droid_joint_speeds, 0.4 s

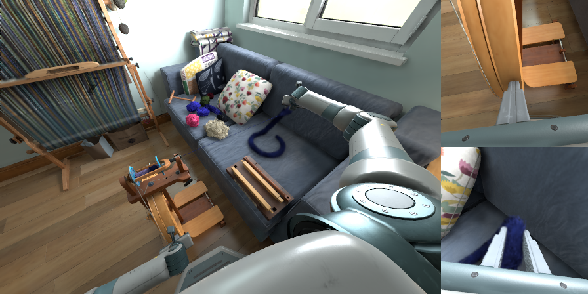R joints 55 66 -59 63 41 -50 -124, 701 -827 760, 50 -52 -69, -72 -69 0, 31. L joints 22 27 -90 112 -7 -88 -84, 373 89 444, 49 6 -87, 11 -99 -1, 0. Torso joints 578. Base. Head -26 47. Camera 126 -37 1303, 61 -30 -73, -43 -90 0

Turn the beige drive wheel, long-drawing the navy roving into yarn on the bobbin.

[0.01, 0.01, 0.01, -0.05, 0.04, 0.03, -0.06, 0.79, 0.12, 0.02, 0.03, 0.25, -0.02, -0.22, -0.08, 1.00, -0.003, 0.000, 0.000, 0.000, 0.00, 0.00]
